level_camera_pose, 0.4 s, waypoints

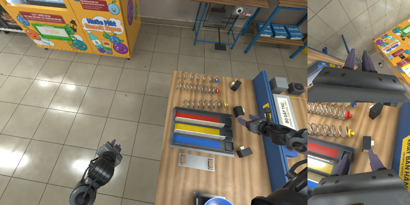R 516 779 286, -10 77 63, 96 -8 25, 58. L -184 719 131, -4 82 57, -63 -46 62, 24. Base. Camera 886, 0 90 44, 100 0 0
R629695321490577563596492525058 L454680283496582557437454562024 B500500500

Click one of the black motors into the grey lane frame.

R635704327495569572600500507058
